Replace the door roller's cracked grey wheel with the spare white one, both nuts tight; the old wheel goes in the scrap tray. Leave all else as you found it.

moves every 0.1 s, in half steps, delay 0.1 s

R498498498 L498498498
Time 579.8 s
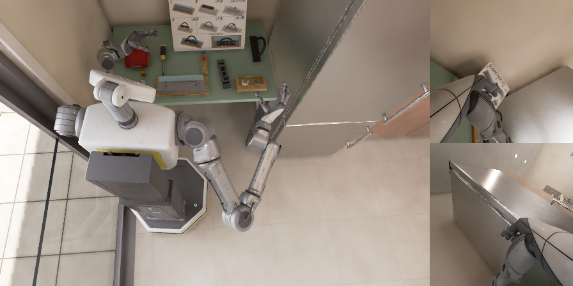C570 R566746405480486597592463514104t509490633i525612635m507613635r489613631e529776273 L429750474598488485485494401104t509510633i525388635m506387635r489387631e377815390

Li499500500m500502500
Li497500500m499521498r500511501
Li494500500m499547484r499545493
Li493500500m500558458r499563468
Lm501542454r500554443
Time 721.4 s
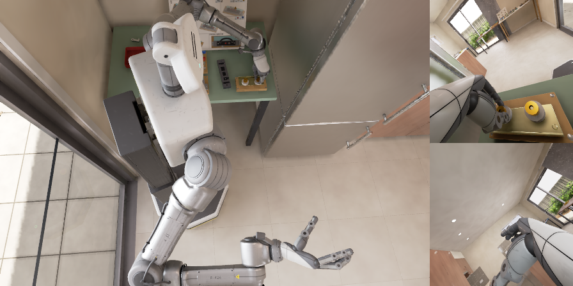C570 R588699253579486560552463423104t509490633i525612635m507613635r489613631e453730229 L565804458500600500452500588004t517461633i516429635m507452568r489453560e477718493

Lt507454471
L513496498t507455471
Lt505462480i510547476
L513496498502500498500t501484494i503520494
Lt500501500i500499500
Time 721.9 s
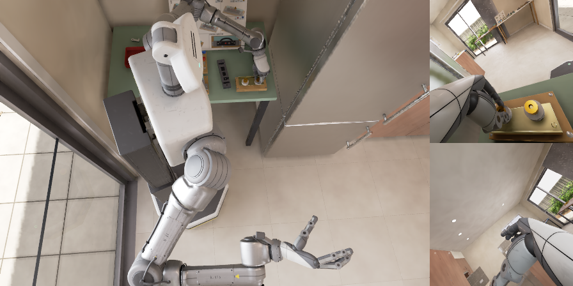C570 R587699253579486560552463423104t509490633i525612635m507613635r489613631e453730229 L565804459500600499453501588004t517461633i516429636m507452567r489453560e478718493

hold
Li500497500
Lt501497499i500497500
L505496497500500500500t501498499i500496500
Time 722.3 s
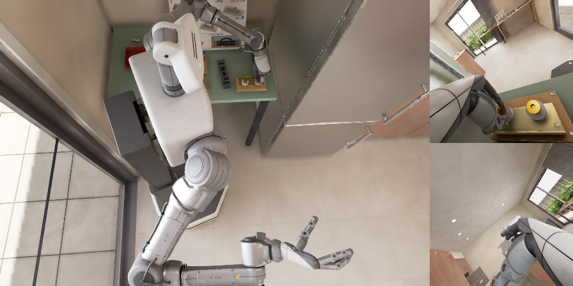C570 R588700253579487560552463423104t509490633i525612635m507613635r489613631e453730229 L566803459500600500453500588011t516467634i516427636m507452567r489453560e479718493

L501478496t500503499i500494500m500501503r500501503
L497458495t498510500i500492500m500502507r500502506
L488438500503500496500t498515500i500490500m500502508r500503507
L475430506506498491500t497515501i500489500m500501507r500502507
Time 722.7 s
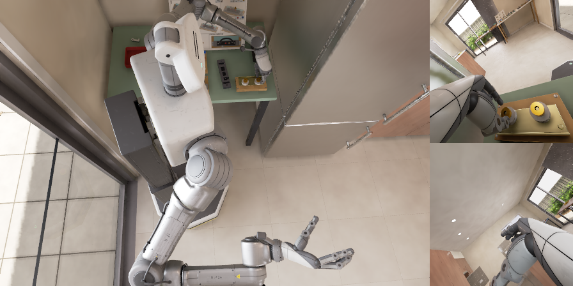C570 R588700253579487560552463423104t509490633i525612635m507613635r489613631e453730228 L567799458500600500453500588017t515470633i516421636m507453571r489455563e478716494

L456428510512492480500t498512500i500489500m500499506
L434434515517488473500t498510500i500489500r500500503
L424438515518488469500t498510500i500489500
L425440513518488467500t498511500i500489500m500500501
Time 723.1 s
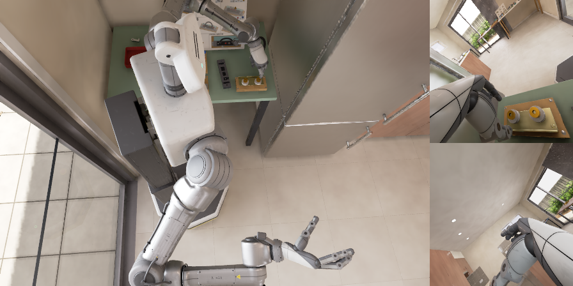C570 R588700253579486560552463423104t509490633i525612635m507613635r489613631e453729228 L557783461515598511448499585043t512489634i516406636m507453579r489457570e456702500

L435448511515490470500t498511500i500490500r500500501
L442454508515492474500t498511500i500490499
L452462508512492478500t498511500i500492499
L460470507510494479500t499509499
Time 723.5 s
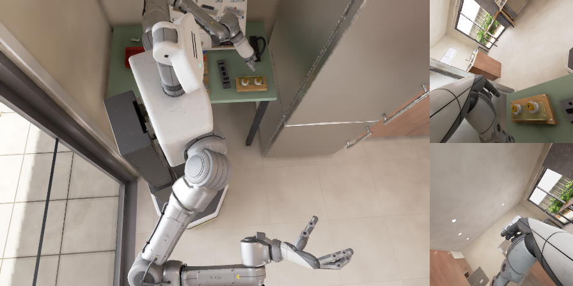C570 R588699253579486560552463423104t509490633i525612635m507613635r489613631e453730228 L546773464532592522442500582062t510501634i516393635m507453580r489457571e440696500

L475482506506496487500
hold
L498500502
hold
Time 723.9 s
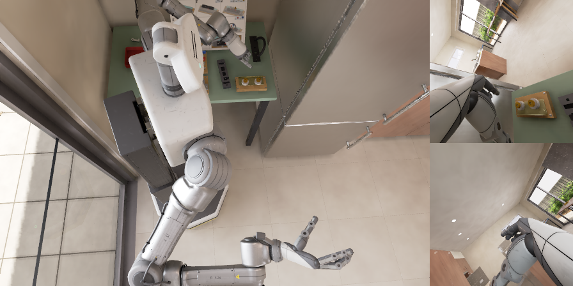C570 R588699253579486560552463423104t509490633i525612635m507613635r489613631e453730228 L541769465540588527440502580073t509510633i516388634m507453580r489457571e429695497

hold
hold
hold
hold
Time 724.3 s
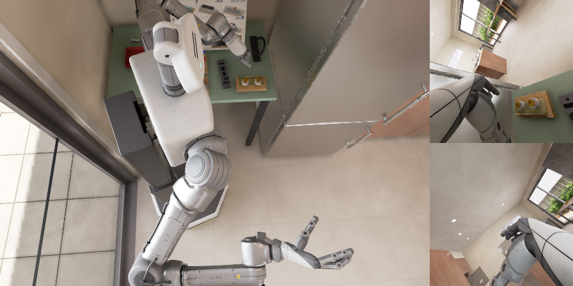C570 R588700253579486560552463423104t509490633i525612635m507613635r489613631e453730229 L541769465539588527440502580073t509510633i516388634m507453580r489457571e429695497

hold
hold
hold
hold
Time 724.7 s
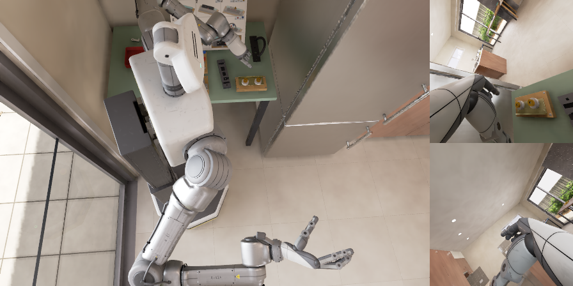C570 R588700253579486560552463423104t509490633i525612635m507613635r489613631e453730229 L541769465539588527440502580073t509510633i516388634m507453580r489457571e429695497

hold
hold
hold
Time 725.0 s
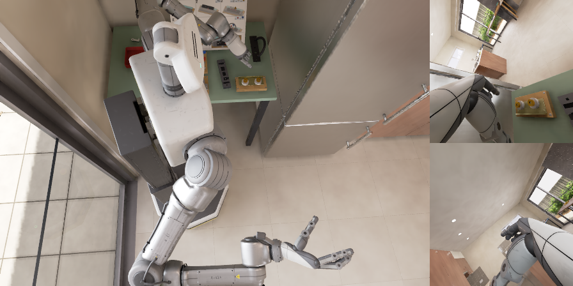C570 R588700253579486560552463423104t509490633i525612635m507613635r489613631e453730229 L541769465539588527440502580073t509510633i516388634m507453580r489457571e429695497

hold
hold
hold
hold
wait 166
done
